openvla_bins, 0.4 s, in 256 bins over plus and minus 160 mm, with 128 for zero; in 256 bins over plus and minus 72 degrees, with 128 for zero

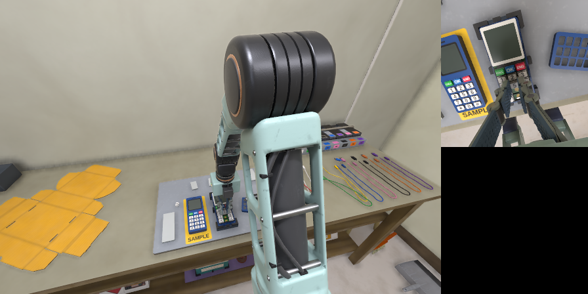R 16 248 684, 0 82 57, 98 -13 18, 15. Base. Camera 659, 0 -82 -57

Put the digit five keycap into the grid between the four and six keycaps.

128 128 128 128 128 128 56 128 128 128
